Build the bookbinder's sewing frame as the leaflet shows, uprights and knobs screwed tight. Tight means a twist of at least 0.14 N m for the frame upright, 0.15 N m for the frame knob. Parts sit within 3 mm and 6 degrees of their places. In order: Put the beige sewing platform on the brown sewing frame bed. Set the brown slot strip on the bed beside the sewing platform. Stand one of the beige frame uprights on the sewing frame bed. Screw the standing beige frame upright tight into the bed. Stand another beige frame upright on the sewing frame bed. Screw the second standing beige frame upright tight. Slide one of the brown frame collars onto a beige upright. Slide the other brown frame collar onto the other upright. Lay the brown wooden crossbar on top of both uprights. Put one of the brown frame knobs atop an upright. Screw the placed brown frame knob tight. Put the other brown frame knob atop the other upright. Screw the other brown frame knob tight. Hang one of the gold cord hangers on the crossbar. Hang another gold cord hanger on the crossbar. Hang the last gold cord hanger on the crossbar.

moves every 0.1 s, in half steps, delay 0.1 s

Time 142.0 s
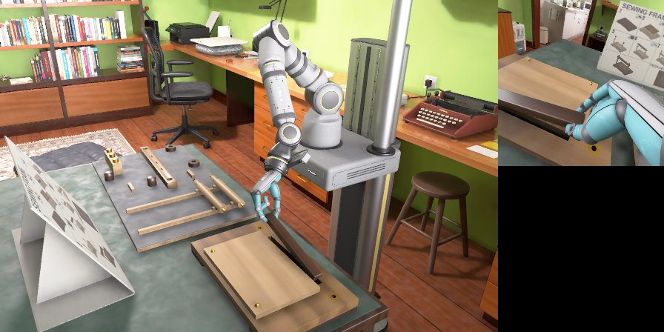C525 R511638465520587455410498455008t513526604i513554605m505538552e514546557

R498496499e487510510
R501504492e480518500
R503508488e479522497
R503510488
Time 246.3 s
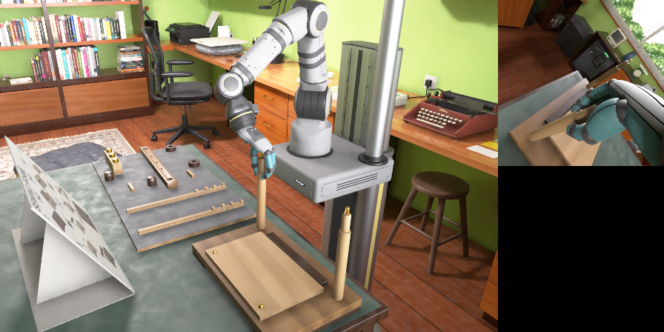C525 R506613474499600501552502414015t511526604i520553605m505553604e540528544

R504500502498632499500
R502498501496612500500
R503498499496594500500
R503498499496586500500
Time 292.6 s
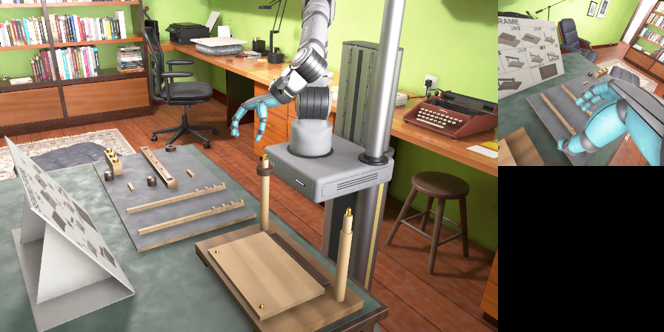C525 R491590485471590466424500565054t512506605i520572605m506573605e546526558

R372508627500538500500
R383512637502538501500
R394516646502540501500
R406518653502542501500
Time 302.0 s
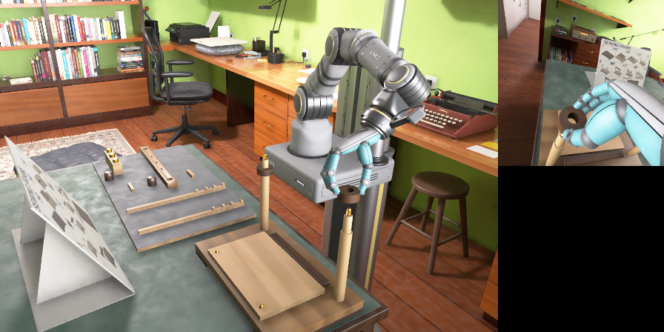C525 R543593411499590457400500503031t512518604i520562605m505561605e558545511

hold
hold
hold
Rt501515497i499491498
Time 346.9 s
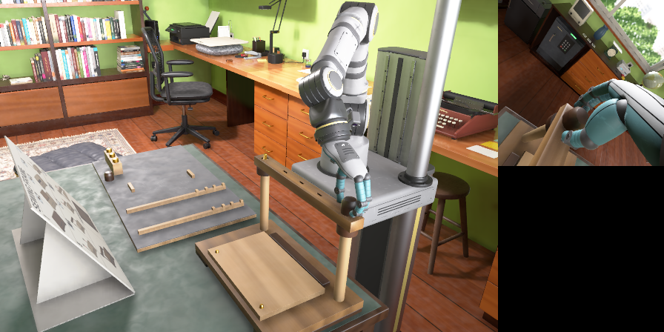C525 R543598411499600501548502412036t513515605i520564605m506563605e560530501

R498500499499348497500
R497500501501348498500
R497500503501364498500t500505500i500496500m500495500
R496500505501404498500i500495500
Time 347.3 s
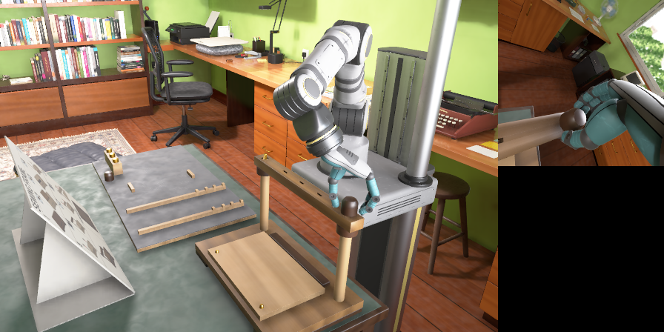C525 R544598410499600499599501483036t513515605i520564605m506563605e551543480

R496502505503446499500t500505500i500495500m500495500
R498500504503476499500t500505500i500495500m500496500
R498500504503506499500t500502499i500499499m500498499
R497500503500552500500t501507498i500497499m500496498
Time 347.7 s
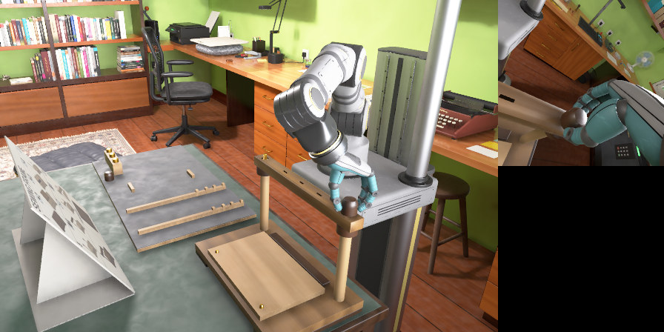C525 R543598410500600500599500515026t513520605i520559606m506558606e549549475

R497500503500598500500t501513496i499494498m499494497
R497498503500632500500t501514496i499493498m499493497e544414594
R498498504500646500500i499492499m499492498
R498496504499652497500
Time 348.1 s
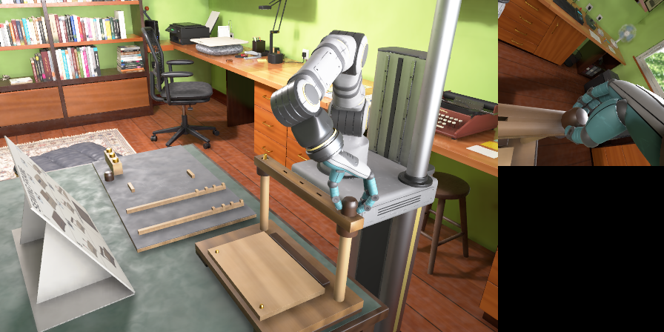C525 R543598410500600500598500478023t513523604i520559605m505558604e551541483

R498496505498652499500t503513497
R498498505498654499500i499493498
R499498506498648499500
R500498504498634499500
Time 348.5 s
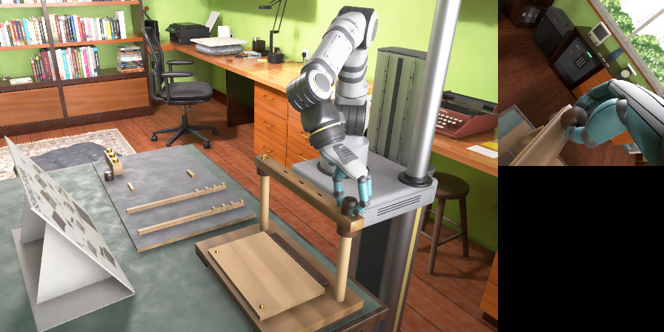C525 R543598410500600501543501410021t512523604i520558605m505555604e562529503

R501498503496618498500
R502498501496606498500
R504496500496602500500
R503496499497602501500
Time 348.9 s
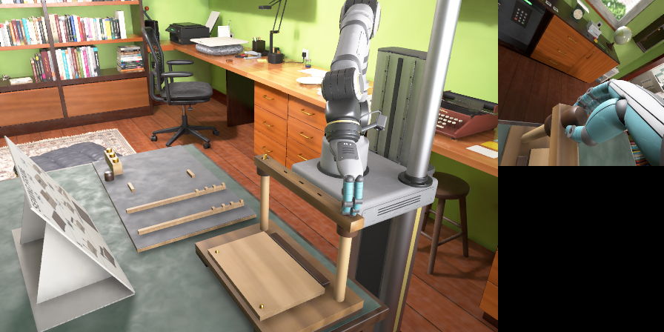C525 R543599411501600501480501402021t512524604i520559605m505556605e565527509

R503496497497610501500
R502496496499626502500
R500496496499640502500
R500496496498648504500e550534406
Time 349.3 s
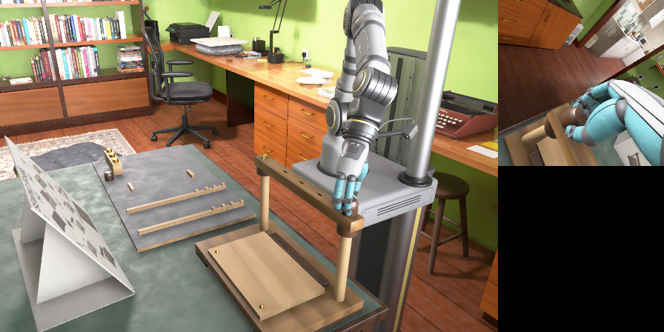C525 R543599411502600501429502430021t512524604i520559605m504556605e568528504

R500496496498652504500
R499496497500652504500
R499496497501654503500
R499498497502654501500
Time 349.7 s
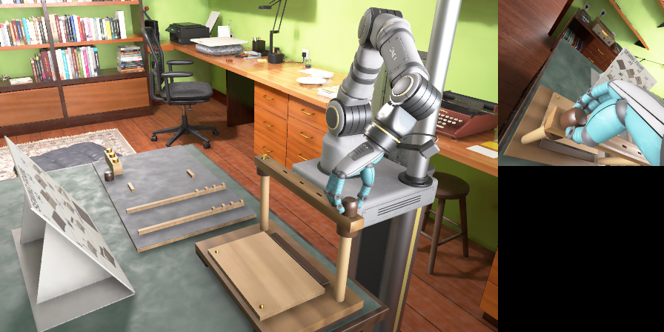C525 R544598411501600500400501502021t511523604i520557605m505555605e575536488

R498498499502632501500
R498498499502590501500
R497498501t505514496i499493498m501496498
hold
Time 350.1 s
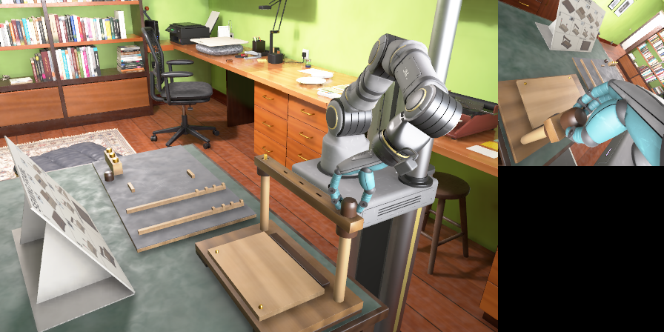C525 R544598410501600499420501560021t511523604i520557605m505555605e575546475

hold
hold
hold
Rt502508498i499496499m500498499
R496496500500490500500t500501500i500499500m500499500
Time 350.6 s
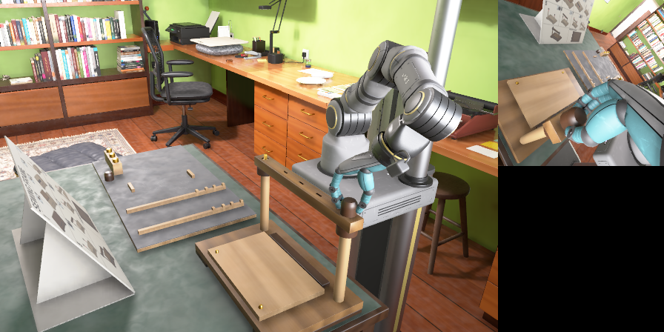C525 R544599410501600500425500566021t512523604i520558605m506555604e575548473

R496496500500454500500t500499500i500501500m500501500
R497496501499410502500t500499500i500502500m500502500
R497498501499374502500t501499500i500503500m500502500
R499498502499356502500t501498500i500503500m500502500
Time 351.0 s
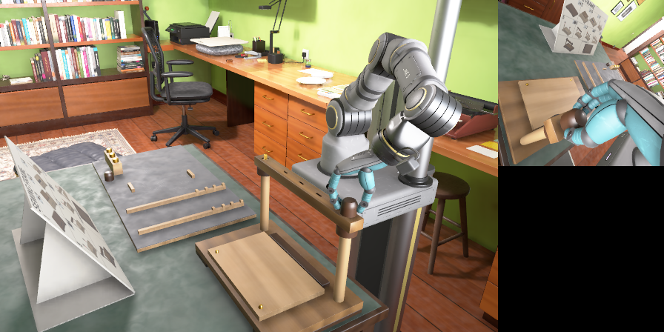C525 R543598410500600500407500537027t512519604i520560605m505558605e576541481

R500500504500350500500t500496500i500504500m500505500
R500500504500350500500t500496499i500502500
R503500503500350500500t500497500
R501498503499352502500
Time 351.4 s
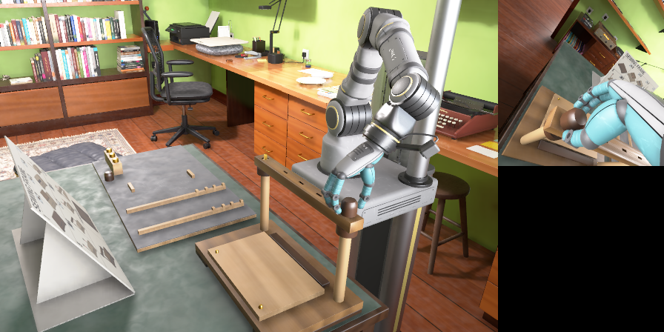C525 R543599411501600501409501459035t512515604i520563605m505562605e571530499

R499498502497362501500m500501500
R497496503497376501500
R495496502497388501500
R493496501497396501500
